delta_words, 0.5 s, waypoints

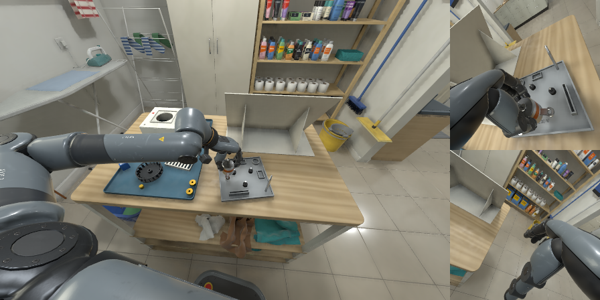R 489 141 133, 0 100 1, 25 -1 97, 96, tips 17 -13 122, 29 106 123, 6 107 125, -18 107 121. L 12 420 341, 0 100 -1, -90 -1 -44, 36, tips 17 -20 124, 26 -73 125, 6 -73 125, -13 -42 57. Base. Head 15 45. Camera 512, 0 71 70, 100 0 0

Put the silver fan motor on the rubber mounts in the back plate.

R right 0t500500500i500500500m500500500r500500500 L right 61 down 19 away 7 tipaway 1 ccw 10 close 14t503473493i499513497m500513496r500500500
